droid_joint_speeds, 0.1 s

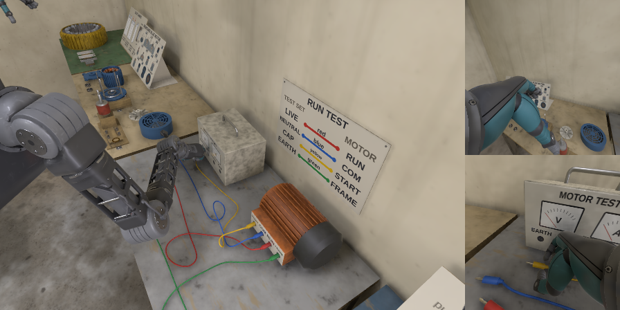R joints 0 22 -16 95 -8 -55 84, 555 -286 20, 34 29 -90, 66 -75 0, 12, tips 17 28 106, 17 66 108, 6 44 74, -10 40 66. L joints 53 47 -5 104 67 -90 33, 574 318 561, 20 -47 -86, -98 -2 -22, 96, tips 15 12 123, 21 -106 124, 4 -106 125, -13 -107 122. Torso joints 450. Base. Camera -310 -702 840, 73 20 -65, 26 -96 0

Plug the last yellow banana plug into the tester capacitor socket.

[0.04, -0.04, -0.01, -0.16, -0.04, 0.12, 0.02, 0.87, 0.000, 0.000, 0.000, 0.000, 0.000, 0.000, 0.000, 0.000, 0.000, 0.000, 0.000, 0.000, 0.00, 0.00, 0.00, 0.00, 0.00, 0.00, 0.00, 0.00, 0.000, 0.000, 0.000, 0.000, 0.000, 0.000, 0.000, 0.000, 0.000, 0.000, 0.000, 0.000, 0.000, 0.000, 0.000, 0.00]
